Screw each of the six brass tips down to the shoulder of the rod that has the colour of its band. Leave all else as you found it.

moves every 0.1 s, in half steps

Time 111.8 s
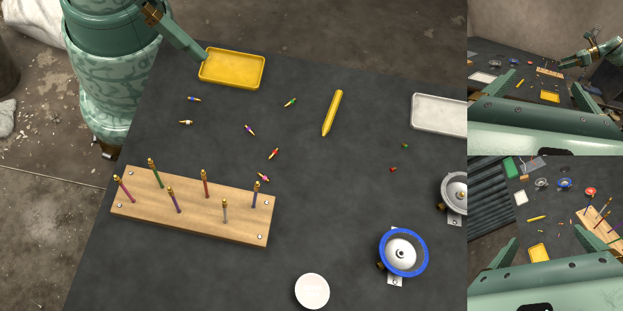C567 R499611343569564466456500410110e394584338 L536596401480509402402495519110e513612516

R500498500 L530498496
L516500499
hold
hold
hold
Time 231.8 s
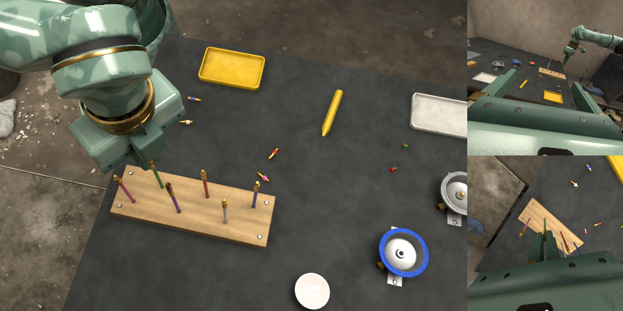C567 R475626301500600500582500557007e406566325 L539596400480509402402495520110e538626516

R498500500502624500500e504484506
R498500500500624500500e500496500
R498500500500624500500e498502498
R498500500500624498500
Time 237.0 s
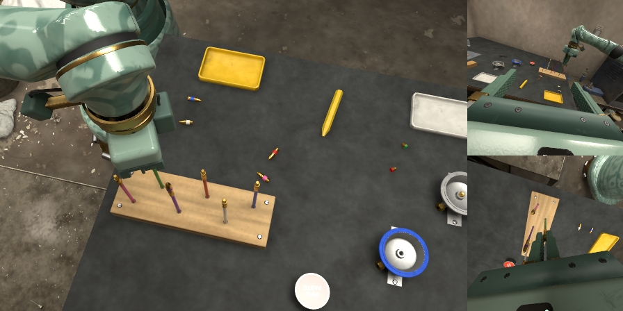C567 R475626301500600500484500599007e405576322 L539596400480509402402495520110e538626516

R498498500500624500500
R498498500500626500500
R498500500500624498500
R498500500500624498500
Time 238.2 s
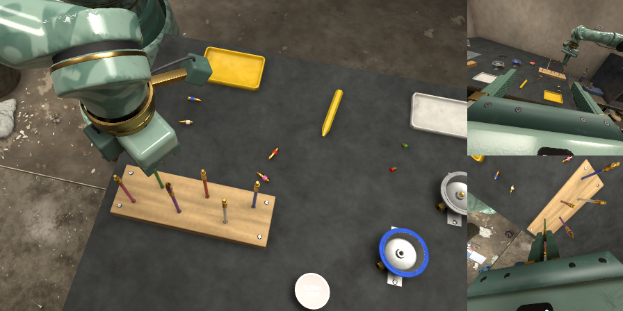C567 R475626301500600500559500419007e407562327 L539596400480509402402495520110e538626516

hold
hold
hold
R498500500500450500507
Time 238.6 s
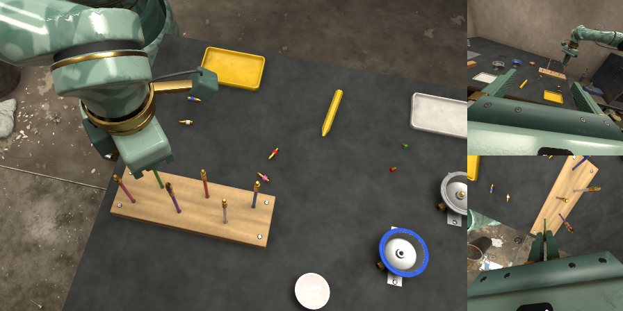C567 R475626301500600500549500413007e408561328 L539596400480509402402495520110e538626516

R498500500500400500500
R498500500498376500500
R500498500498376502500
R500498502498376502500
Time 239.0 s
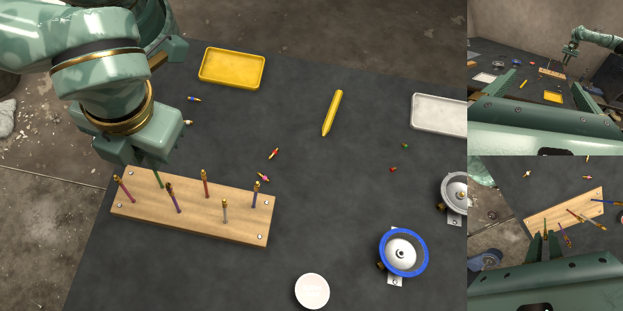C567 R474626301500600500593500462014e406568325 L539596400480509402402495520110e538626516

R500500502500376502500
R500500500500376500500
R500498500500376500500
R500498502498376502500
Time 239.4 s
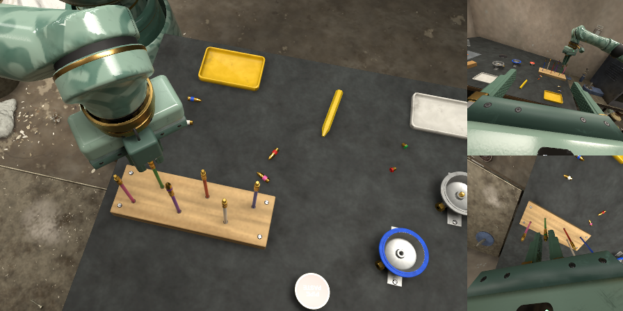C567 R474626301500600500581500558014e405575323 L539596400480509402402495520110e538626516

R500500502498376502500
R500500500500378500500
R498500500500378500500
R498500500498376502500
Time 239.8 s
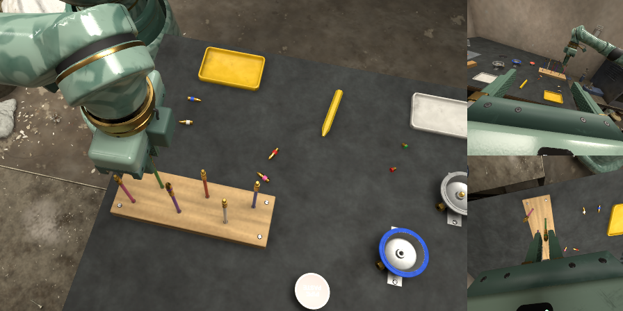C567 R475626301500600500517500599014e406581321 L539596400480509402402495520110e538626516

R500500502498374502500
R500500502498376500500
R500500502500376500500
R498498500498378502500
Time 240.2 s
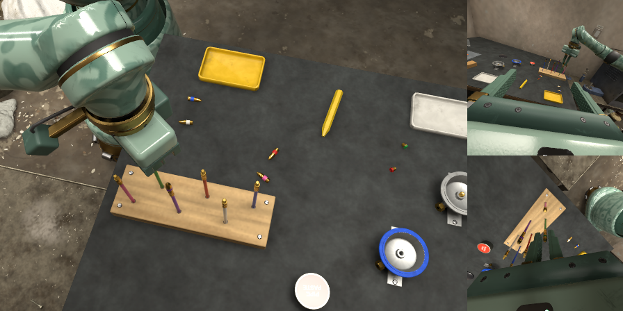C567 R474626301500600500425500566014e407588321 L539596400480509402402495520110e538626516

R500498500498378502500
R500500502498378500500
R498500502500378500500
R498500500500376500500e506516502
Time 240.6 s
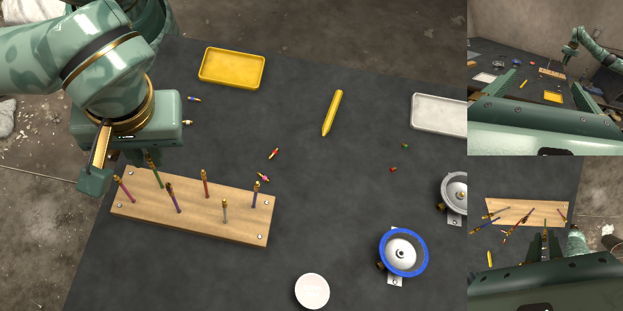C567 R474626301500600500401500483014e409594321 L539596400480509402402495520110e538626516

R500500500498376500500e502504500
R500498502498376500500e500498500
R500498502498384502500e500496500
R500498500500426500500
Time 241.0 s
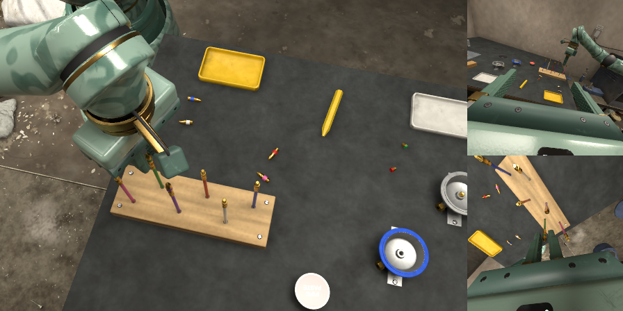C567 R474626301500600500441500419014e409594322 L539596400480509402402495520110e538626516

R500500500500470500500
hold
hold
R498498502500550500495
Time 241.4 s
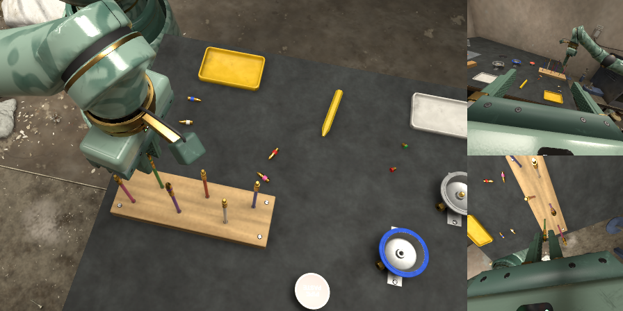C567 R475626301500600500461500408014e409594322 L539596400480509402402495520110e538626516

R498496502500600500500
R498496502500622498497
R498498500500626498500
R498498500502624500500
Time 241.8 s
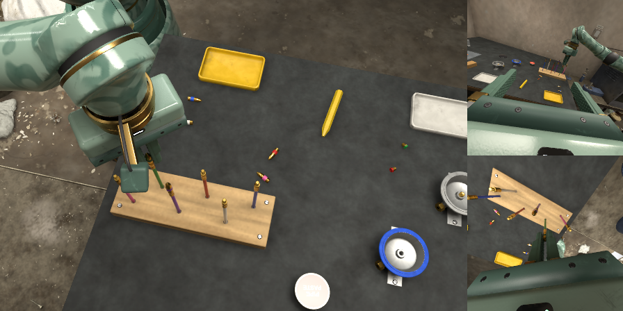C567 R475626301501600500407500463007e407588321 L539596400480509402402495520110e538626516

R498498500502624500500
R498498500500626500500
R498498500500624500500
R498498500502624500500
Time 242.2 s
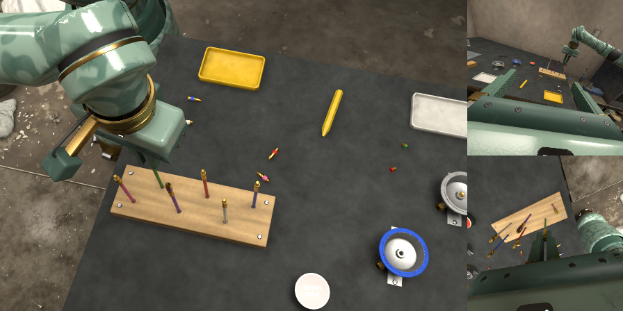C567 R475626301500600500413500549007e406581321 L539596400480509402402495520110e538626516

R496498500502624500500
R496498500500624500500
R496498500500624500500
R496498500500624500500e499460510
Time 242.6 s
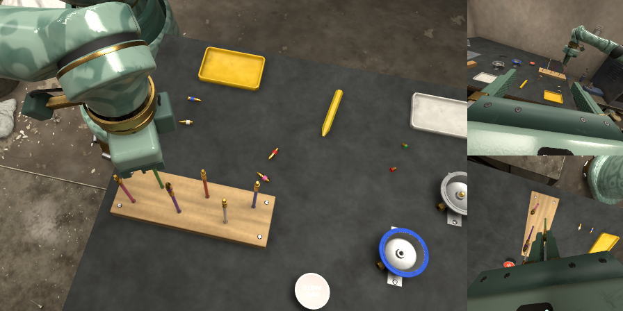C567 R475626301500600500484500599007e405575322 L539596400480509402402495520110e538626516

R496498500502624500500
R496498500502624500500
R496498502500624500500
R496498502500622500500
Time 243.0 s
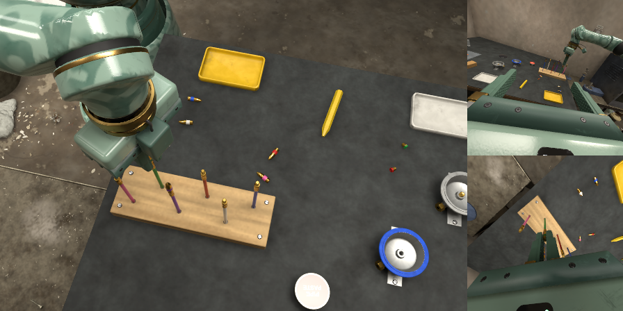C567 R475626301500600500559500581007e406568325 L539596400480509402402495520110e538626516

R496498502502622500500
R496498502502624500500e504482508
R498498502500622500500e502494502
R498498502500622500500e498500498
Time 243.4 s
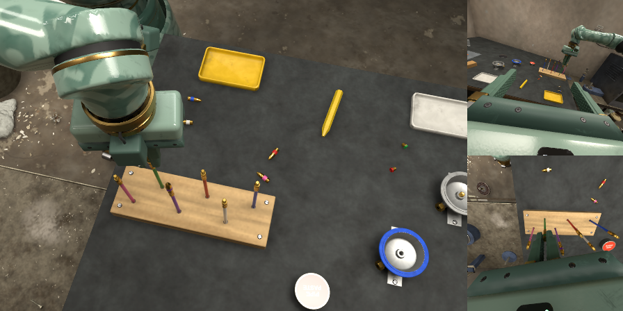C567 R475626301500600500600500493007e407564326 L539596400480509402402495520110e538626516

R498498502502622498500
R498498502502624498500
R498498502500616500500
R498498502500574500500
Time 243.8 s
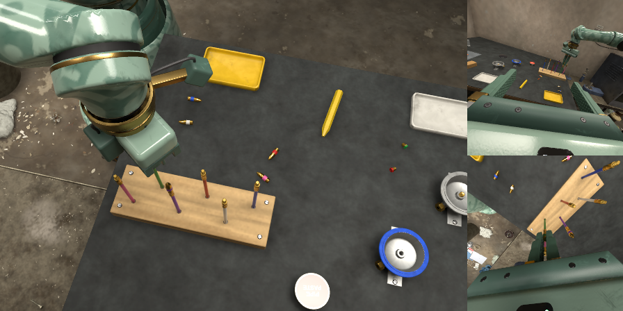C567 R474626301500600500559500419007e408561328 L539596400480509402402495520110e538626516

R498498500500528500500
hold
hold
R498498502500450500507
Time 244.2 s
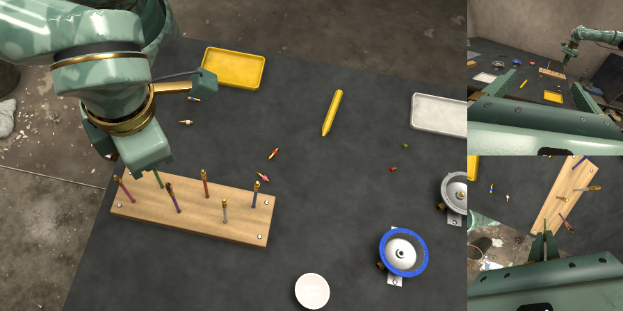C567 R474626301500600500548500412007e408560328 L539596400480509402402495520110e538626516

R498498502500400500500
R498500500498376500500
R500500500498374500500
R500500500498376502500
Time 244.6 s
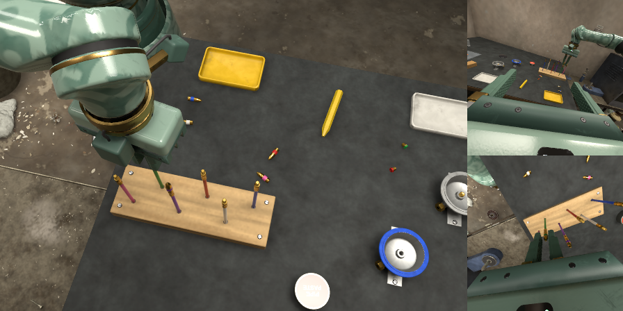C567 R474626301500600500593500463014e406566325 L539596400480509402402495520110e538626516

R500498500498378502500
R500500502500378502500
R498500502500378502500
R498500500500378500500e496524494
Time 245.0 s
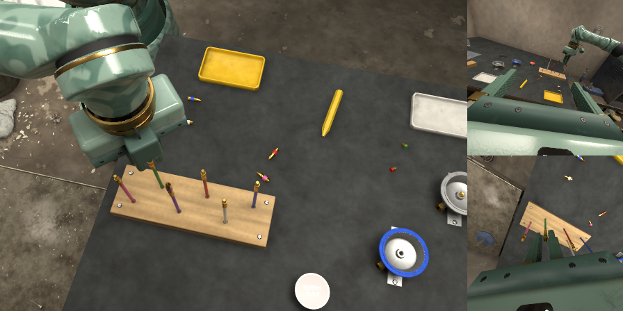C567 R474626301500600500581500558014e405573323 L539596400480509402402495520110e538626516

R500498502500378500500
R500498502498376500500
R500500502498376502500
R500500500498376502500
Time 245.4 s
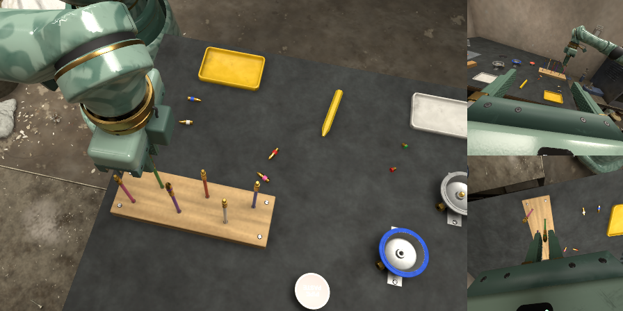C567 R474626301500600500506500600014e405579322 L539596400480509402402495520110e538626516

R500500500500376502500
R500500500500376500500
R500500500498378500500
R500498502498378500500
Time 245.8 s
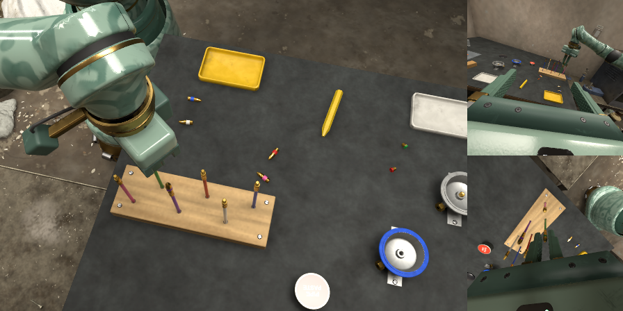C567 R474626301500600500426500567014e406586321 L539596400480509402402495520110e538626516

R498498502498376502500
R498500502498378502500
R500500502500376500500
R500500500500378500500
